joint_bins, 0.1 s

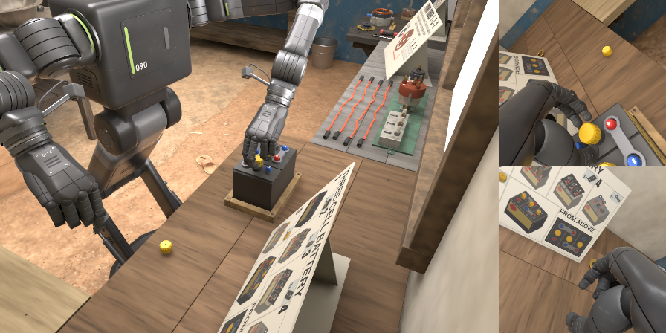R joints 128 106 -114 135 -108 73 -148, 324 -394 238, 0 0 -100, 100 0 0, 20, tips 15 22 124, 15 72 126, 6 44 74, -10 41 66, -21 39 59. L joints 101 33 -114 109 105 -35 -20, 386 14 152, 0 1 -100, -7 100 1, 31, tips 15 -24 124, 24 -70 125, 6 -70 125, -10 -40 66, -22 -40 59. Torso joints 344. Base. Camera 780 -587 671, -46 65 -61, 81 58 2

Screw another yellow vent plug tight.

128 128 128 128 128 128 128 54 128 128 128 128 128 128 128 128 128 128 128 128 128 128 128 137 125 117 135 100 136 173 82 128 128 128 128 128 128 128 128 128 128 128 128 128 128 128 128 128 128 128
